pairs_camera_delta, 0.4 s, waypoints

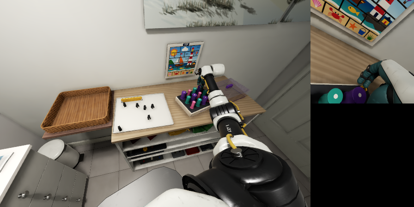R 352 -138 857, 1 68 73, 7 -73 68, 42, tips 15 18 125, 24 75 126, 6 75 125, -10 41 58, -22 41 52. Base. Head -29 46. Camera 640, 0 -69 -73

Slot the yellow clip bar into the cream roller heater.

position x=-69 y=-22 z=-34 rotation rx=+0.1 ry=-2.8 rz=+0.3 grip=+1 thumb thumb_x=+0 thumb_y=+0 thumb_z=+0 index index_x=+0 index_y=+1 index_z=+0 middle middle_x=+0 middle_y=+1 middle_z=+0 ring ring_x=+0 ring_y=-1 ring_z=+5 little little_x=+1 little_y=-2 little_z=+6
